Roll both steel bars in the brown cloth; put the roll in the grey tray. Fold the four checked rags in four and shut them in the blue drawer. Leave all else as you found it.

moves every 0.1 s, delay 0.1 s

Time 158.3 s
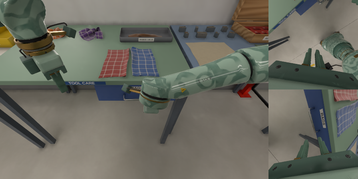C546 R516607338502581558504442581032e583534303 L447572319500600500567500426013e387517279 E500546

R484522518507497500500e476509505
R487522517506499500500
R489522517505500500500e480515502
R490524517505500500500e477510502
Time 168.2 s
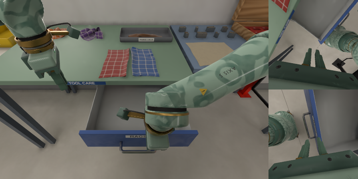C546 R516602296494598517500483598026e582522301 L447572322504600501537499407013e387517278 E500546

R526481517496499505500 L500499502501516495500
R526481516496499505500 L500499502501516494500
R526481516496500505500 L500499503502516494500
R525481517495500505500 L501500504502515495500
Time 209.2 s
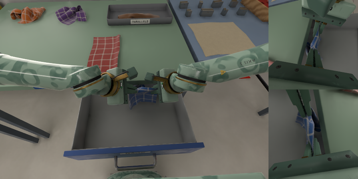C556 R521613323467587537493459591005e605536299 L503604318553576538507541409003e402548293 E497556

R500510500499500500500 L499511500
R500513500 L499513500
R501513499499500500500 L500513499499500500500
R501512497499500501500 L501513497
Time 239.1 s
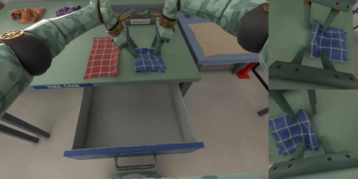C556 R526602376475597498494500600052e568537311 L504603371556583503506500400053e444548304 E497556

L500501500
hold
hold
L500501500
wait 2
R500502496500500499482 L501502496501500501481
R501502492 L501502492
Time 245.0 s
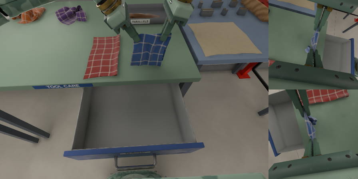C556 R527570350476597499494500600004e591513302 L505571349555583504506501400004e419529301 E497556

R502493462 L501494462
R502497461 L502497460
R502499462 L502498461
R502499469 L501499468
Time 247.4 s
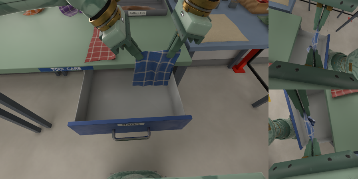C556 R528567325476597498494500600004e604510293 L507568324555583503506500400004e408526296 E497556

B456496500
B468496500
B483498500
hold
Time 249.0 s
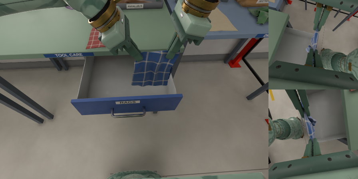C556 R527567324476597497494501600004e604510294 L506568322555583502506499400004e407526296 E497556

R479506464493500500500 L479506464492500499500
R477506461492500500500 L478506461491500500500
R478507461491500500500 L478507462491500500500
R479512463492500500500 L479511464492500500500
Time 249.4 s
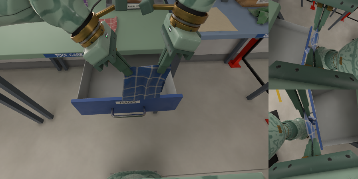C556 R519569310477597488494511599004e600511297 L498570308556582495506489401004e397529290 E497556

R482517468493500500500 L482517469493501500500
R489526480e489511509 L489526481495501500500
R496534492498499500500 L496534492
R500537498 L499537499
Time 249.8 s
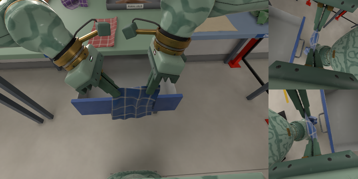C556 R512577298477595479495520598004e595515301 L491578296557581487506480402004e390535285 E497556

R502536501 L501535502
R506528505 L505528506
R510519511 L509519511
R513510514 L513510514e512503510
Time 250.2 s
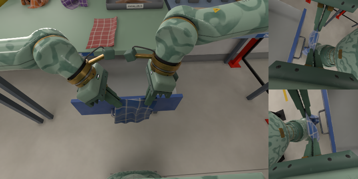C556 R513591298478595478494521598004e594522303 L491592297557581486506479402004e390542285 E497556

R515505515 L514504516e514500511
R515501516 L513501516e515499511
R514501517 L513500516
R513501517 L513500517
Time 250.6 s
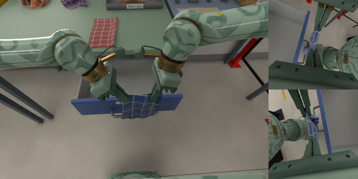C556 R518595305477595478494521598004e598524302 L497596304557581486506479402004e397543290 E497556

R512501517 L512500518
R511502518 L510501518
R509503519 L508502518
R507504519 L506504519
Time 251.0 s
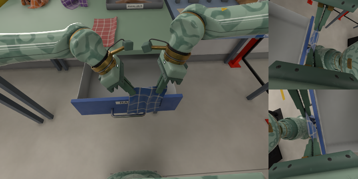C556 R523595313477595478494521598004e601525300 L502596311557581486506479402004e403544294 E497556

R504506519 L503505520
R502507519 L501507520
R500508518 L499507518
R500506514 L499506514
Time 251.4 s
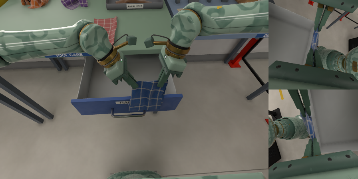C556 R525598321477595478494521598004e599526301 L504599320557581486505479402004e408545296 E497556

R500504509 L499504509
R500501504 L499501504
R500500501
hold
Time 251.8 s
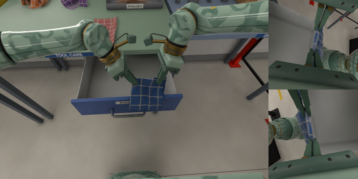C556 R525600326477595478494521598004e597528303 L503601324557581486506479402004e409547297 E497556

hold
hold
hold
R500505502 L500505502
R500510504 L499510505
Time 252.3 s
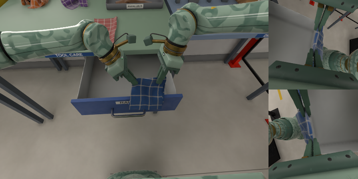C556 R525600326477595479494520598004e597528303 L503601324557581486506479402004e409547297 E497556

R500516507 L499516508
R500519509 L499519509
R500522509 L499521510
R499521509 L499521510501499500500
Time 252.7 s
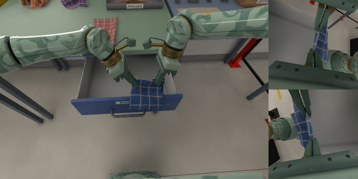C556 R525606329477595478494521598004e595531304 L503607327557581486506479402004e411550297 E497556

R499521508 L498520509
R500521507 L498520507
R500520507 L499520507
R500521507 L499521507
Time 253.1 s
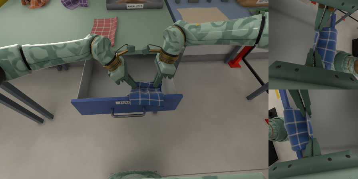C556 R525615332477595478494521598004e592537306 L503616331557581487506480402004e414555297 E497556

R499521506 L499520507
R499520506 L499520506
R500518506 L499518506
R500517505 L499517506
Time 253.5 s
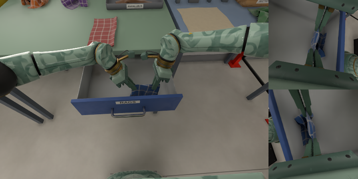C556 R524624335477595478494521598004e588543307 L503625334557581487506480402004e417560297 E497556

R499515506 L499515506500500500500
R499514506 L499514507
R500512508 L499511509501500500500
R500510510502500500500 L498510511502500500500
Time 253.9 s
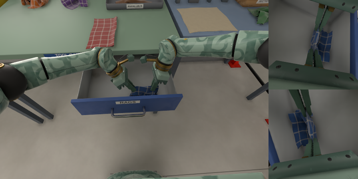C556 R524631338477595479494521598004e585548307 L502632337557581486506479402004e421564297 E497556

R499508513503500500500 L498508512503500500500
R499506514504499500500 L498506514503499500500
R499505515504500500500 L498504515504499500500
R499504516505500500500 L498503516505500501500
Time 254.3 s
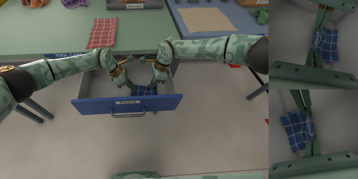C556 R523635343477595481494518598004e581551308 L502636342557581489506482402004e425566297 E497556

R498503516505500500500 L498502516506500501500
R498502515506500500500 L498501516506500501500
R499501512505500500500 L498501512505500500500
R500501509504500500500 L498501509503500500500
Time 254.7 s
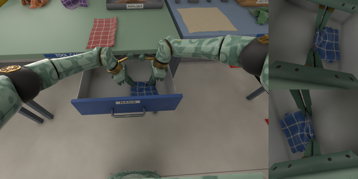C556 R523637350476596488494511599004e578552308 L501638349556582495506490401004e429566298 E497556

L499500504502500500500
hold
hold
hold
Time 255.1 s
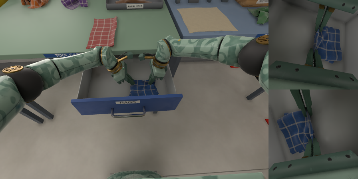C556 R522637353476597491494507600004e578552308 L501638351557582498506493400004e429567298 E497556

R500500502501500499520 L499500502501500501520
R500499504502500499500 L499499504502500501500
R499498506504500500500 L499498505503500501500
R499497507505500500500 L500497506504500500500
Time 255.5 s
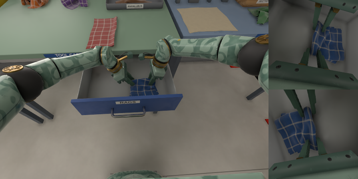C556 R522637354477597493494505600024e577552308 L500638353556583500506495400024e430566298 E497556

R499496508506500500500 L500496507505500500500
R498496509507500500500 L499496508507500501500
R498495510508500501500 L499496510509500501500
R498494510510500501500 L499495511510500501500
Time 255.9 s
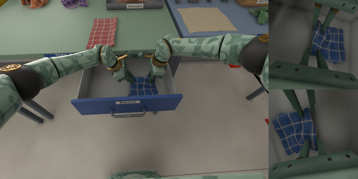C556 R522636358476597502494496600024e578551308 L500637356555583507506504400024e429566298 E497556

R499492510510500501500e506490500 L498492510509500501500
R500489508509500500500e506489500 L499489508508500500500
R499484504e506488500 L500484504505500500500
R499480500e506487500 L500480499
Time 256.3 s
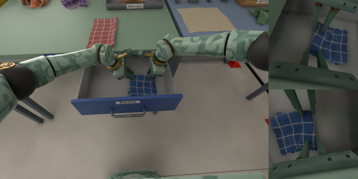C556 R522632361476596515494483598024e581548309 L500633360555582517506516402024e426564298 E497556

R500475496499500500500e506484500 L500475495499500500500
R499470493497500500500e506481500 L499470493497500500500
R498467491495500500500 L499466492495500500500
R498467491495500500500 L499467491495500499500
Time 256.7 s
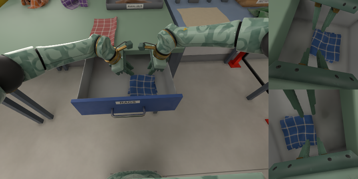C556 R521621360476596513494485599024e583541309 L499622358554583516506514401024e422558299 E497556

R499472493496500500500 L499472492496500499500
R499481494496500500500 L499481493497501500500
R499490497 L500490497498501500500
hold
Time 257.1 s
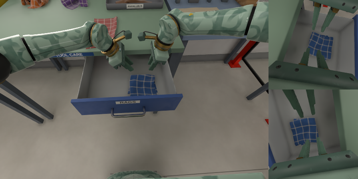C556 R521611357476597507494491599024e585534308 L499611356555583511506509401024e418551300 E497556

hold
L500499499
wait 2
R498489499500500500518 L497489499499500500518
R495477499499500500500 L493477498498500500500
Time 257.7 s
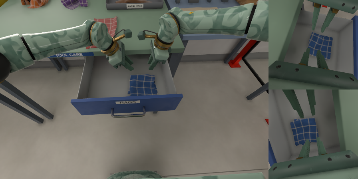C556 R520610357476597507494491599024e585534308 L499611356555583511506509401024e418551300 E497556

R490466500498500500500 L487466499498499500500
R483462501497500502500 L480462501497499501500
R473467506497500506500 L470466506497500506500
R464475510497500511500 L462474510497500511500
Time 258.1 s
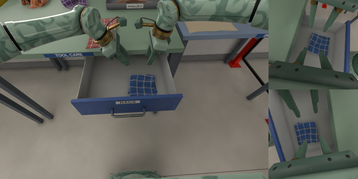C556 R516598357475597504494494600042e582528308 L494599356554583508507506400042e414544299 E497556

R459481513497500513500 L457480513497500513500
R458483514497500513500 L455483514497500513500
R457484514497500513500 L454483514497500513500
R459485513498500513500 L456483514497500513500
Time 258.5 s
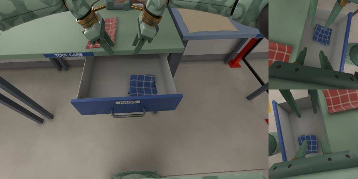C556 R500588362459591500494498600042e571530311 L476589361540592505506502400042e412533299 E497556

R468488510499500511500 L465486511498500511500
R478491507499500508500 L476491508499500508500
R489495504 L487495504499500505500
R496498501
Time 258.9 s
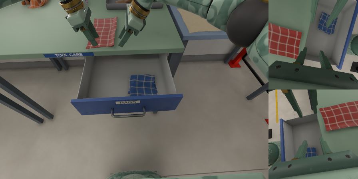C556 R486583367445584497494500600042e559534311 L461584366526597502506500400042e415527299 E497556

hold
hold
R500500500
hold
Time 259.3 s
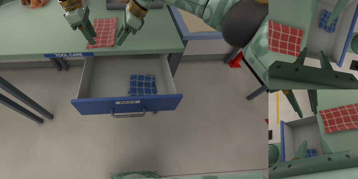C556 R485583368445583497494500600042e558534311 L460583366524597501506500400042e416526300 E497556

L500500499
hold
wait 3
B501500500
B503501500
